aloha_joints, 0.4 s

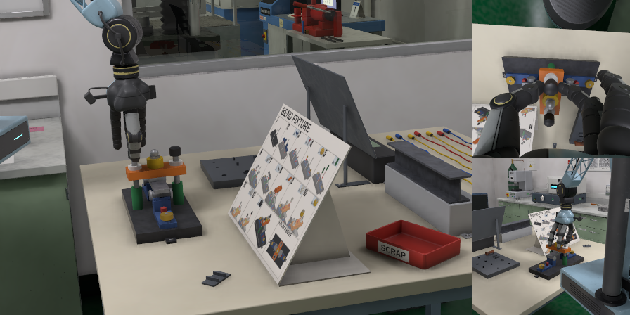R joints 14 13 14 130 -5 37 -107, 531 -10 174, 1 0 -100, -36 93 0, 21, tips 0 -24 175, 30 94 176, 0 20 177, -30 94 176. Torso joints 474. Base. Camera 1009 -1709 642, -13 95 -27, 99 12 -4
[0.240, 0.233, 0.240, 2.261, -0.089, 0.647, -1.870, 0.14, 0.000, -0.024, 0.175, 0.030, 0.094, 0.176, 0.000, 0.020, 0.177, -0.030, 0.094, 0.176, 0.474, 0.000, 0.000, 0.000]

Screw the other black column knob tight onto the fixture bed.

[0.204, 0.235, 0.200, 2.261, -0.085, 0.649, -1.676, 0.04, 0.000, -0.013, 0.171, 0.030, 0.095, 0.176, 0.000, 0.002, 0.170, -0.030, 0.094, 0.176, 0.474, 0.000, 0.000, 0.000]
